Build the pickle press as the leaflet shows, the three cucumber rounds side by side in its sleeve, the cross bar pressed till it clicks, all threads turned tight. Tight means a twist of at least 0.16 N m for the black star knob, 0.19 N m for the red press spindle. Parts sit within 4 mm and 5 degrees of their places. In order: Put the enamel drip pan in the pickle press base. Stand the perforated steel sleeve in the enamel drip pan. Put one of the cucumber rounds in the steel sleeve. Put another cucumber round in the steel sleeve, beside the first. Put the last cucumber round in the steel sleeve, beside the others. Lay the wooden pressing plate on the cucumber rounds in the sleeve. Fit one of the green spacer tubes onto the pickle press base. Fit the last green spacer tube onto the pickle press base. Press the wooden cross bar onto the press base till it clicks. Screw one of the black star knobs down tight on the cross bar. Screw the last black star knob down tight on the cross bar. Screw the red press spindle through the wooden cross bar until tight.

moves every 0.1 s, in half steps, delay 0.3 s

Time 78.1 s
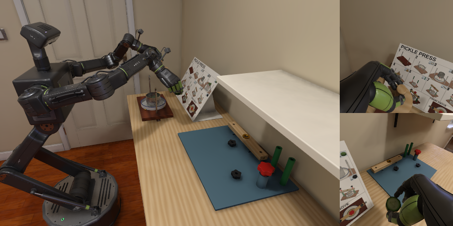C530 R508605497532591528566500425021t515521625i515570625m506544571r490540564l479539557e431577437 L480586574561568460445500416017t515471625i524439626m506440625r490458557l478459552e394599609

B483529516
B487522512
B491515508
B496508505
hold
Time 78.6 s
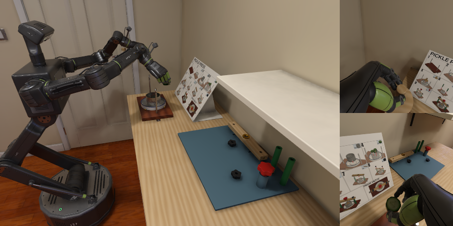C530 R492605527530591530572500430021t515521625i515570625m506544571r490540564l479539557e419577464 L459586602564568464451500413017t516472625i524438625m506441625r490458557l478459552e369599633

hold
hold
hold
hold
hold
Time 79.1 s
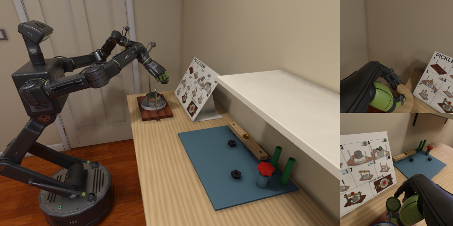C530 R491606531529591531573500431021t515521625i515570625m506544571r490540564l479539557e417577470 L457586605564568465452500412017t516472625i524438625m506441625r490458557l478459552e364599637

hold
hold
hold
hold
R478504500500508500500
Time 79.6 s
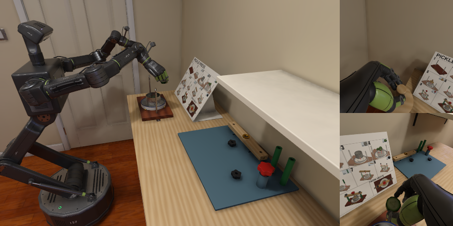C530 R490605532529591531573500431021t515521625i515570625m506544571r490540564l479539557e417577470 L456586606564568465453500412017t516472625i524438625m506441625r490458557l478459552e364599637

R458512503500516500500 Lt501492498i499507498m500500501
R441522507500522500500
R435528511500528500500
R439532518498532501500
R453534523500534503500
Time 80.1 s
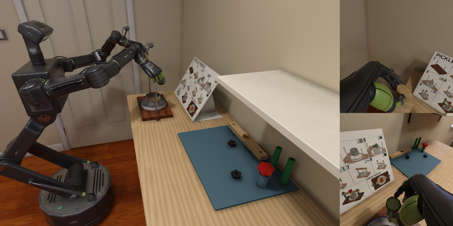C530 R483608533533590528565500424021t515521625i515570625m506544571r490540564l479539557e417577470 L456586606564568465453500412017t516471625i524438625m506440625r490458557l478459552e364599637

R476534529500534503500
R497536531498532501500
R513540532498530501500
R520544532500528500500
R515542519502518499500e485524559
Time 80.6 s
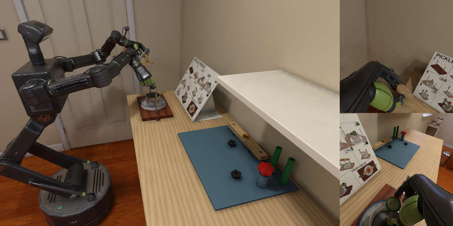C530 R474617539538591518542500409021t515521625i515570625m506544571r490540564l479539557e417581480 L456586606564568465453500412017t516471625i524438625m506440626r490458557l478459552e364599637

R505538504e497518527
R499522496500502500500
hold
hold
hold
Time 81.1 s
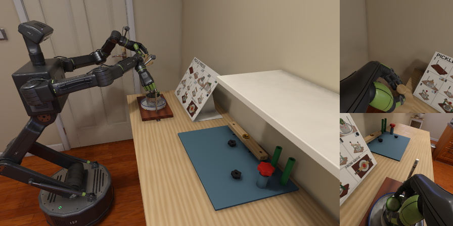C530 R477628544541591511525500403021t515521625i515570625m506544571r490540564l479539557e414587497 L456586606564568465453500412017t516471625i524438625m506440626r490458557l478459552e364599637

R498498504
R499502506
R498510501
R498516497
R498518497
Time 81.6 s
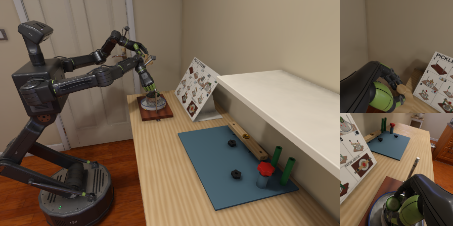C530 R477629545541591510525500403021t515521625i515570625m506544571r490540564l479539557e414588498 L456586606564568465453500412017t516471625i524438625m506440626r490458557l478459552e364599637

R498518497
R498510497
hold
hold
hold
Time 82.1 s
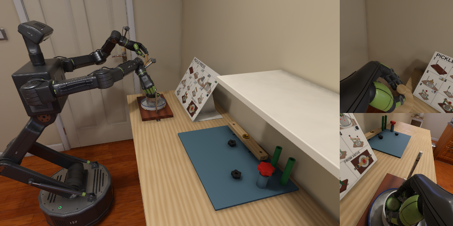C530 R477634545541591510525500403021t515521625i515570625m506544571r490540564l479539557e414590498 L456586606564568465453500412017t516471625i524438625m506440626r490458557l478459552e364599637

hold
hold
R499498496
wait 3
Rt500501500i500499500
Rt500501500i500499500
Rt500498500i500502500
Rt500496500i500504500
hold
Lt500492498m500500499
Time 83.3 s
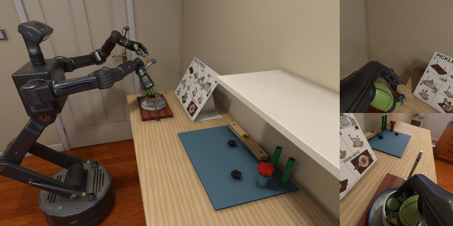C530 R477634545541591511525500403021t515521625i515571625m506544571r490540564l479539557e414591498 L456586606564568465453500412017t516471625i524438625m506440626r490458557l478459552e364599637

Ri500503500
Rt501497500i500503500
hold
Rt501496500i500504500
hold
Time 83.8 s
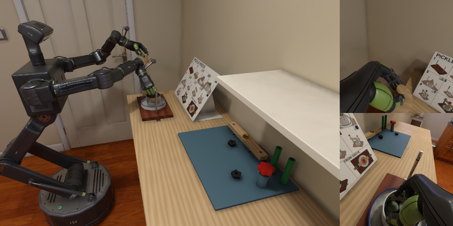C530 R477634545541591511525500403024t515519625i515573625m506544571r490540564l479539557e414591498 L456586606564568465453500412017t514471624i524438625m506440625r490458557l478459552e364599637

Lt503493498m500501500
Ri500504501
Rt500497500
hold
R498496497t500496500i499504500
